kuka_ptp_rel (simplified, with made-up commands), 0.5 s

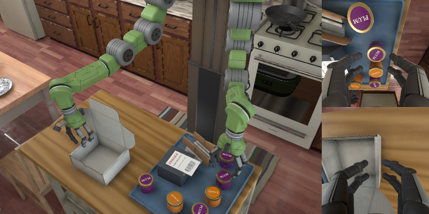R joints 6 31 37 24 154 113 -135, 649 -204 90, 2 19 -98, 4 -98 -19, 32, tips 18 -24 147, 18 24 147, -18 24 147, -18 -24 147. L joints 27 -24 60 79 135 134 15, 441 357 111, 18 0 -98, 0 100 0, 62, tips 18 40 147, 18 -39 147, -18 -39 147, -18 39 147. Torso joints 823. Base. Camera 1086 593 1004, -58 -47 -67, -60 80 -4

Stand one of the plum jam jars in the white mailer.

R: PTP_REL {A1 -0.08, A2 0.97, A3 -4.44, A4 0.05, A5 2.43, A6 -4.92, A7 2.14}
R: GRIP(17.1)
R: SET_thumb({thumb_x 0.0, thumb_y 8.8, thumb_z -0.5})
R: SET_index({index_x 0.0, index_y -8.2, index_z -0.1})
R: SET_middle({middle_x 0.0, middle_y -8.2, middle_z -0.1})
R: SET_ring({ring_x 0.0, ring_y 8.2, ring_z -0.1})
L: PTP_REL {A1 0.04, A2 -0.06, A3 0.03, A4 0.05, A5 0.01, A6 0.02, A7 -0.04}
L: GRIP(62.9)
